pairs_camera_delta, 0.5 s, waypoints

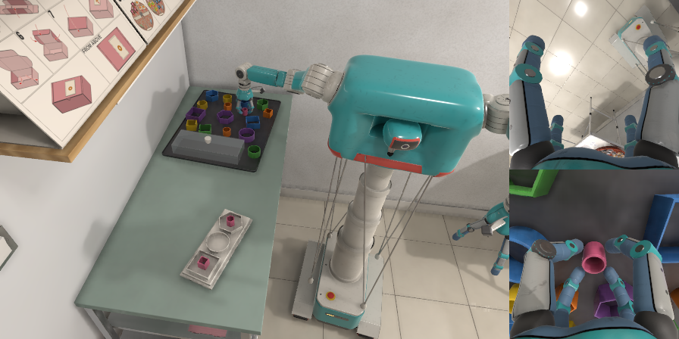R -50 -304 1819, -1 73 69, -65 52 -55, 38, tips 0 -26 123, 26 0 123, 0 26 123, -26 0 123. L 553 175 841, -1 72 70, -96 -21 20, 126, tips 0 73 123, 73 0 123, 0 -73 123, -73 0 123. Base. Camera 1929, 1 -72 -69

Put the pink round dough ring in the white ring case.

R: position x=+0 y=+0 z=+0 rotation rx=+0.0 ry=+0.0 rz=+0.1 grip=-12 thumb thumb_x=+0 thumb_y=+3 thumb_z=-1 index index_x=-5 index_y=+0 index_z=-1 middle middle_x=+0 middle_y=-4 middle_z=-1 ring ring_x=+4 ring_y=+0 ring_z=-1 | base forward=+0 left=+0 turn_left=+0.0
